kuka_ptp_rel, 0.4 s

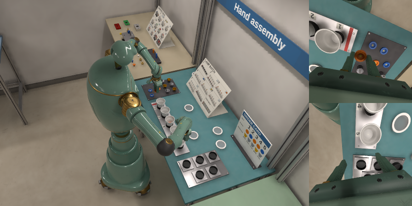R joints 81 77 -104 122 -130 84 -83, 330 -357 155, -1 0 -100, 96 30 -1, 85. L joints 79 49 -107 118 92 -84 106, 357 206 118, 1 0 -100, -13 99 0, 34. Torso joints 461. Base. Camera -170 -1174 1547, 24 64 -73, 94 -33 2

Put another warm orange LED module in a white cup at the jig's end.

R: PTP_REL {A1 0.02, A2 -0.01, A3 0.00, A4 0.10, A5 -0.07, A6 0.07, A7 0.09}
L: PTP_REL {A1 0.52, A2 -14.00, A3 0.83, A4 -3.85, A5 2.78, A6 -3.28, A7 -0.30}
L: GRIP(28.2)
